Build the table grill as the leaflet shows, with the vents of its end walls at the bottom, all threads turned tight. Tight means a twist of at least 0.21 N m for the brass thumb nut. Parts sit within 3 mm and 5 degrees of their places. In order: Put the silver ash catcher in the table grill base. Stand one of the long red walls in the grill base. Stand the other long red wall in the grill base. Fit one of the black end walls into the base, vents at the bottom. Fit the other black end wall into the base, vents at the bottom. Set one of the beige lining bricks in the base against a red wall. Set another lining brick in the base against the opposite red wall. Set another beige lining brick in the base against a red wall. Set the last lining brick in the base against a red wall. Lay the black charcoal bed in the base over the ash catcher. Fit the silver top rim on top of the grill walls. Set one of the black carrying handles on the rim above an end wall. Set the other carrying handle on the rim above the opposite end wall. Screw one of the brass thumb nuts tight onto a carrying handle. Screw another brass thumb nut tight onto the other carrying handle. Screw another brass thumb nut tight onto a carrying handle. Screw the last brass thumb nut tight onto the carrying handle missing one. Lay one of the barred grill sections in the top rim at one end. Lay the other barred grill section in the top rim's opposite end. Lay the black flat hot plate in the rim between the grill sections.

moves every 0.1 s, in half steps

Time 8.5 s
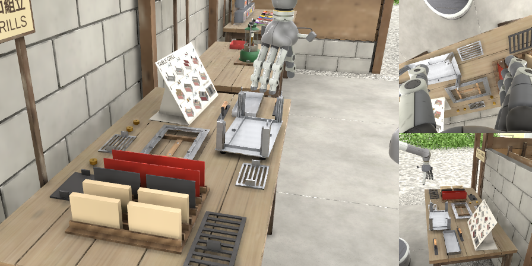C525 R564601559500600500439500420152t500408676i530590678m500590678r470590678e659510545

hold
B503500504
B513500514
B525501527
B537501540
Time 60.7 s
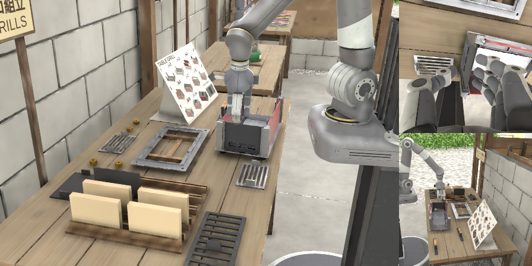C525 R535642588501599512511488599035t500470676i530529678m500528678r470528678e604507556

R410490431500430498500
R410500431500424500500
R415502434498422500500
R420500440498424500500
R422502443498424500500
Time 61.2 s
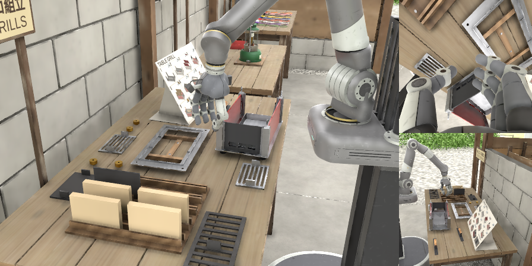C525 R511641569494599510443489581035t500469676i530529678m500528678r470528678e592510549

R426502445498422502500
R429502447498424502500
R429500447498424500500
R427500447498422500500
R427502449498422502500
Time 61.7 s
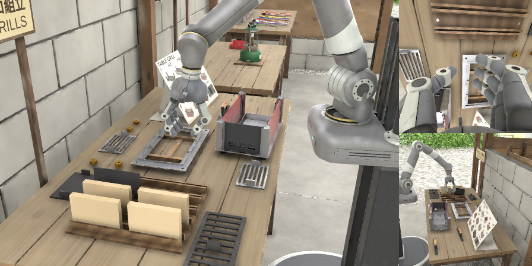C525 R491641554490599503403489521035t500469676i530529678m500528678r470528678e580515547

R429502449498424502500
R429500447500424502500
R424500445500424502500e445530497
R424500443498424500500
R422502442498424500500
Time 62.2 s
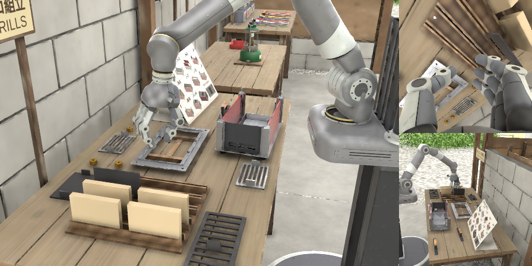C525 R470642538491599495414489450035t500469676i530529678m500528678r470528678e564523547

R416502442500424502500
R413502439500424502500
R411504433498428500500
R413508437498436500500
R433518452498450502500
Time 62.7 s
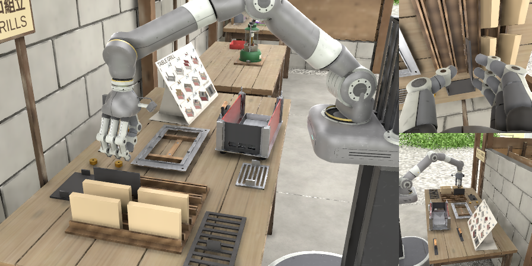C525 R447643520497599490464490407036t500469676i530529678m500528678r470528678e543542546

R457524467499466504500
R478516485501484504500
R493506495500496502500
R500500500
hold
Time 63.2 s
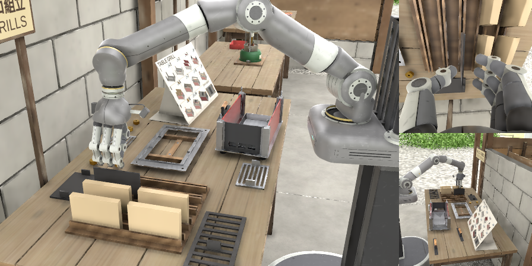C525 R443646517497599490474489404036t500469676i530529678m500528678r470528678e538550545

hold
hold
R500516500t500504500i500494500m500495500r500495500
R500534500
R498546502t500504500i500494500m500495500r500495500
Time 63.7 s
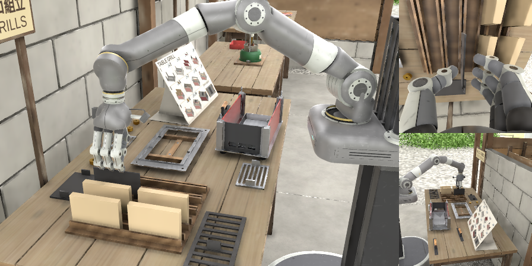C525 R443651517497599490474489404029t500472676i530524678m500524678r470524678e537551545

R500546502t500504500i500494500m500495500r500495500
R500536500t500504500i500494500m500495500r500495500
R500526500t500504500i500494500m500495500r500495500
Rt500504500i500494500m500495500r500495500
Rt500504500i500494500m500495500r500495500
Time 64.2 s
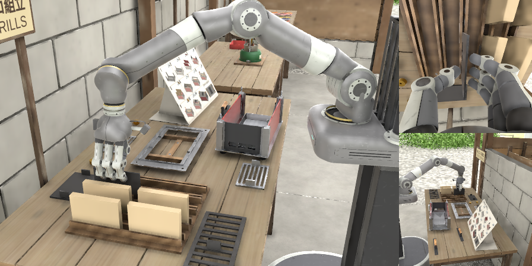C525 R443659518497599489474489404016t500478676i530515678m500517678r470517678e535554545

R500498500t500504500i500494500m500495500r500495500
Rt500504500i500494499m500495500r500495500
Rt500504500i500494499m500495500r500495500
Rt500504500m500495500r500495500
Rt500504500i500497500m500495500r500495500
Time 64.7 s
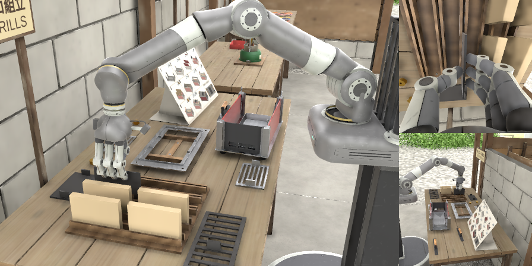C525 R443659518497599489474489404004t500483676i530508678m500510678r470510678e535554545

Rt500499500i500501500m500499500r500499500
Rt500509496i500495498m500496498r500496498
Rt500519491i500489495m500491495r500491495
Rt500527486i500485493m500486493r500486493
Rt500525487
Ri500485493
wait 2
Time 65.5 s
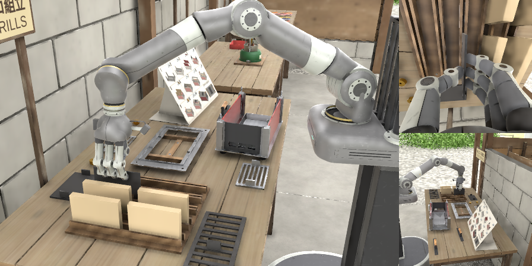C525 R443659517497599489474489404000t500486674i530507677m500507677r470508677e535554545

hold
hold
R502498500
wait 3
R500476502
R500454502
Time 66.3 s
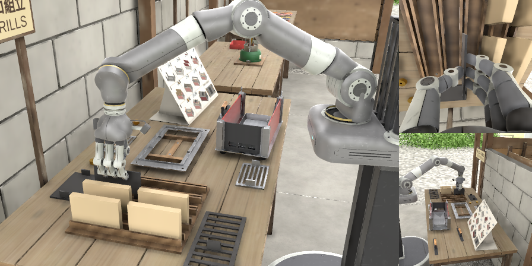C525 R443657517497599489474489404000t500486674i530507677m500507677r470508677e536553545

R500436502
R504428503500500498500
R514412516
R529402535500500498500
R546408559
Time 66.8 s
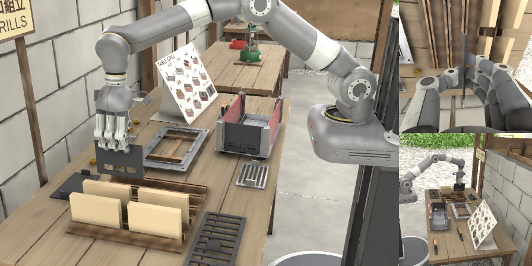C525 R446635521497599489474489404000t500486674i530507677m500507677r470508677e542543548

R560426575499500496500
R570446588
R575460593499502496500
R579472597499502496500
R579482599
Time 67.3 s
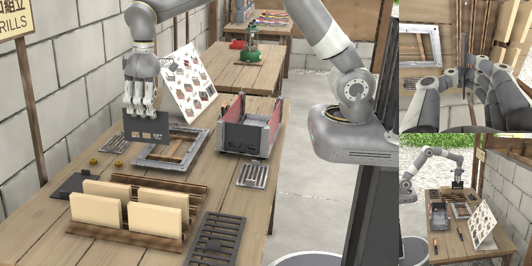C525 R465621545498599488473488404000t500486674i530507677m500507677r470508677e561525558

R580490601499502496500
R582492600499502494500i500484492
R579494599
R579494599499500496500
R579494599499502494500
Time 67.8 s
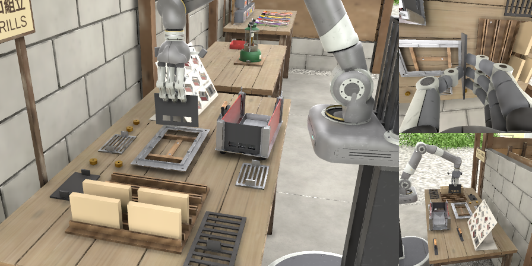C525 R487619572500599488472488405000t500486674i530507677m500507677r470508677e578516565

R579494599
R579494599501502496500
R581494598499502496500
R579494599499502496500
R579494599499500494500
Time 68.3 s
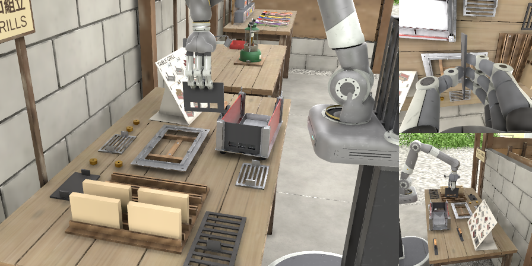C525 R509617599503599487470488405000t500486674i530507677m500507677r470508677e589512569

R579492599
R579492597499502496500
R579492597
R577494599501502496500
R577494599501502496500
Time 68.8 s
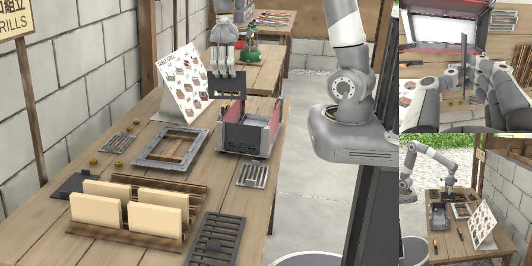C525 R530615627505599486469488406000t500486674i530507677m500507677r470508677e595511574

R577492597499502496500
R579492597
R579494597499500496500
R577494597
R577498597
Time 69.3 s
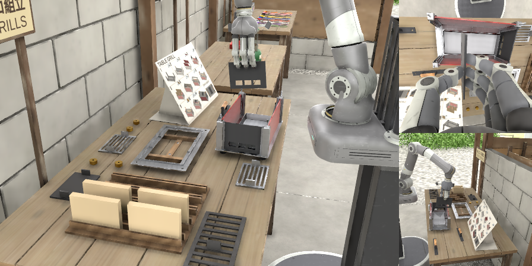C525 R552613654508599485468488406000t500486674i530507677m500507677r470508677e595514584

R576512591502502498500e488520546
R567526582
R544538557502500498500
R524542529
R507526507
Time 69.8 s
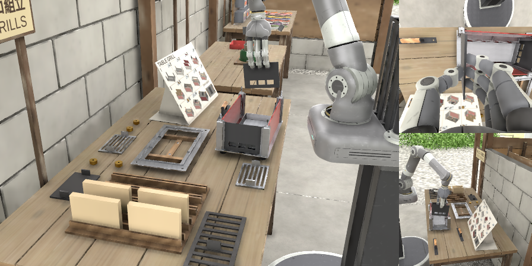C525 R567621673509598485467488406000t500486674i530506677m500507677r470508677e592519596

R500506500
hold
hold
hold
hold
R500500498
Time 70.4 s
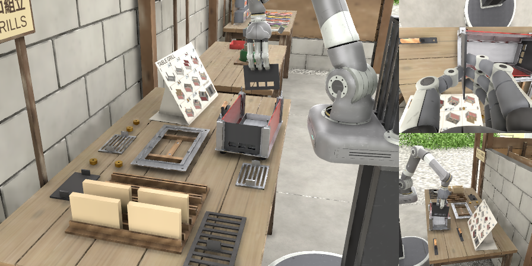C525 R567622673509599486467489406000t500486674i530506677m500507677r470508677e592519596

hold
R498500498
hold
hold
Ri500483492m500488495r500487495
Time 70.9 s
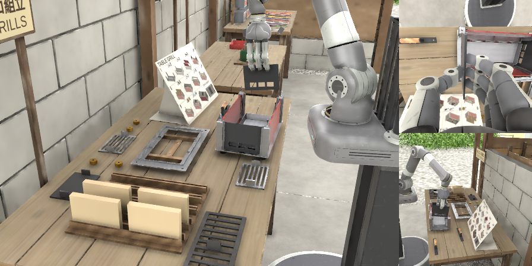C525 R567622672509599485467489406000t500486674i530506677m500507677r470508677e592519596

R500508500500502498500
R500526498500504498500
R498532498500504498500
R494520501
R498512500503500506500
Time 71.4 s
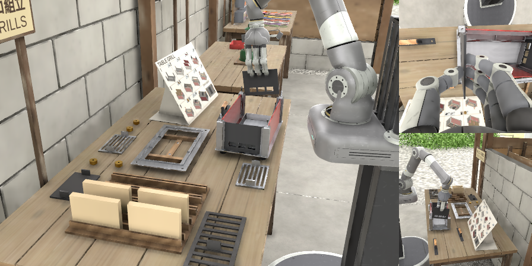C525 R566628673510598485465490407000t500486674i530506677m500507677r470508678e590521597

R507516495506500513500
R519530493506500517500
R519548493506500517500
R512562496504500512500
R506568497
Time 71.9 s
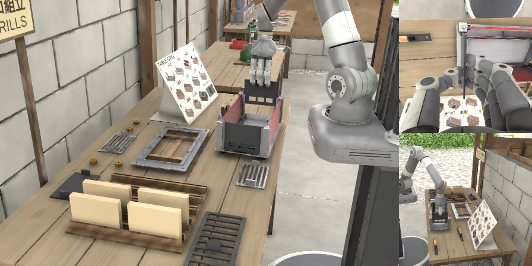C525 R569640671497599489466489407000t500486674i530506677m500507677r470508678e595519597

R502568500
R502564500
R502552500
R500534498
R500518500
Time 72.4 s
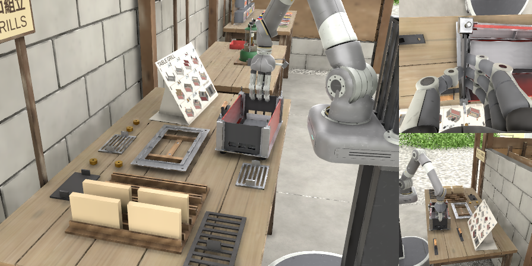C525 R569655671497599489466489407000t500486674i530506677m500507677r470508678e592524604

hold
R500500500
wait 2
Rt500512495i500491496m500494498r500493497
R500498500t500501500i500499500m500499500r500499500
Rt500499500i500501500m500501500r500501500
R500498500t500498500i500503500m500503500r500503500
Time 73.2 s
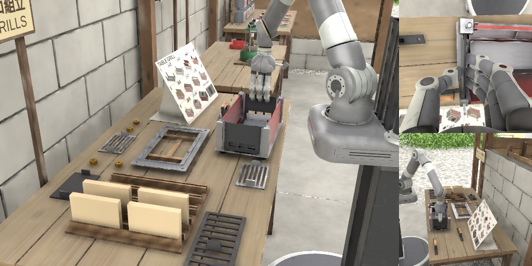C525 R570655671497599490466489407001t500484675i530508678m500508678r470509678e592524604

R500498500t500497499i500504499m500504499r500504499
Rt500492500i500512500m500511500r500512500
Rt500491500i500512500m500511500
Rt500495501m500508501
R500496500t500497500i500506500m500506500r500505500
